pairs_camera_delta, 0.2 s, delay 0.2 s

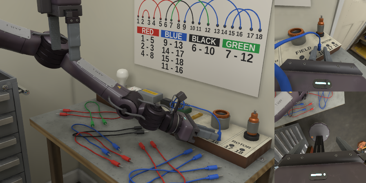R -155 -91 640, 0 94 34, 52 29 -80, 110. L 237 135 945, 93 28 23, 12 34 -93, 21. Base. Camera 512, 0 -94 -34

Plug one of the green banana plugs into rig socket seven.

R: position x=-1 y=+0 z=+0 rotation rx=-0.1 ry=+0.0 rz=+0.0 | L: position x=-70 y=+1 z=-49 rotation rx=-2.1 ry=-0.9 rz=+0.8
